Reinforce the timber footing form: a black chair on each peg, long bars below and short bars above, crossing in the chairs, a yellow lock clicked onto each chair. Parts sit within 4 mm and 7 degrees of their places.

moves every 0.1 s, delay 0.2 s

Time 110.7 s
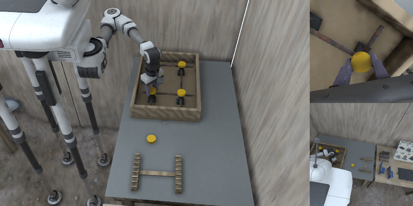C547 R498747503500600500424500436042e446686578

hold
hold
hold
hold
hold
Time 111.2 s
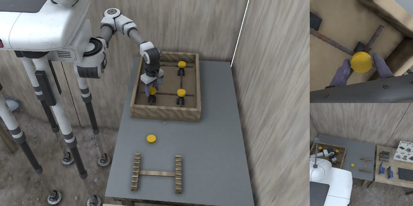C547 R498748503500600500424500436059e446686578

hold
R500489500
R502478498
R513475486
R525480471
R526490458
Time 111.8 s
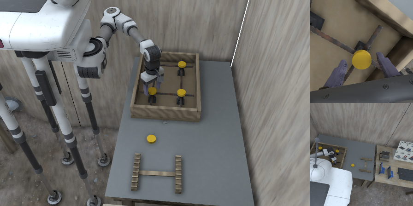C547 R498744503500600500424500436068e446684578

R518497451
R506500446
R497500444499500499500
R490500445
R486501446
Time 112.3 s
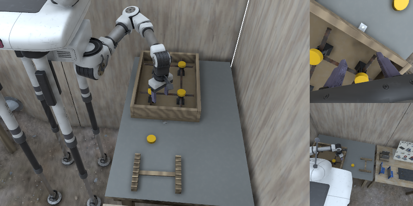C547 R507738481500600500424500436068e475677565

R484506446e546498453
R485512448
R487522455
R490531465
R493532478
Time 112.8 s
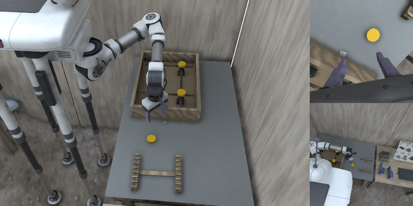C547 R500741452500600499424500436068e500675542

R497526490
R499514498
hold
R500500500
hold
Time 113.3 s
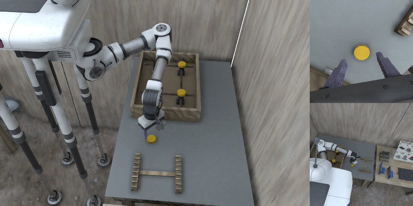C547 R497754441500600499424500436068e509680530

R500501500
R500508500
R500516500
R500521500
R500521500
R499518500
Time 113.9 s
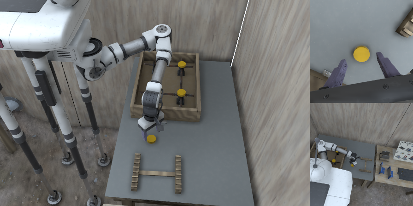C547 R496758441500600499424499436068e509682530

R499514500
R500507500
R500502500
hold
R500500500500500500460
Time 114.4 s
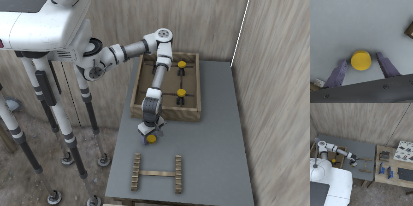C547 R496766441500600499424499436068e510686529

R500500500500500500460
R500500500500500500460
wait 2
R500500500500500500460
R500500500500500500460
R500500500500500500490
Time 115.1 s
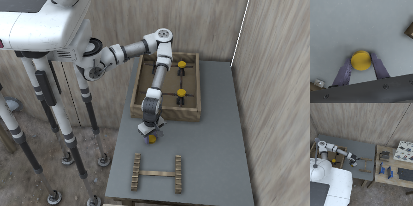C547 R496766441500600499424500436042e510686529

R500500500500500500490
R500500500500500500490
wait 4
R501489500
R501476501
R500463506
R500455511
R501452520e480478526
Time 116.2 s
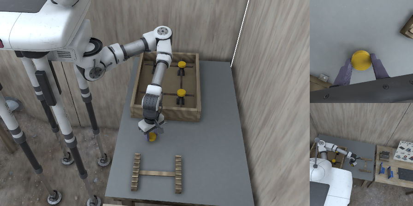C547 R497759442500600499424500436041e509683530

R501456530e473483534
R501465540e465489543
R502473548e457494547
R502483552e452502548
R503490554e448507545
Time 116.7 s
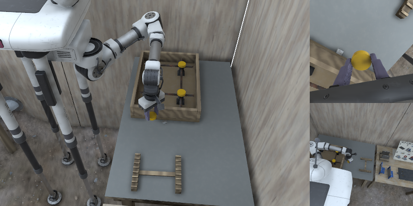C547 R497737457501600498423500436041e497673545

R502496555e444511542
R502498556e441514537
R502500556
R503500555
R503500555
